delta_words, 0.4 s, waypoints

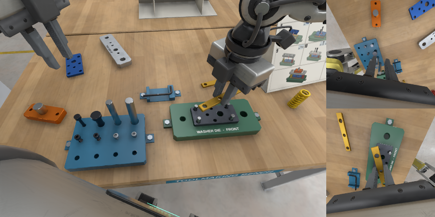R 142 294 248, 0 100 0, 50 0 -87, 17. L -199 189 257, 0 100 0, 41 0 91, 24. Base. Head 20 54. Camera 405, 0 81 58, 100 0 0

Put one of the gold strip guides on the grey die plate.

R left 1 down 18 away 16 cw 22 close 16 L right 0 B500500500
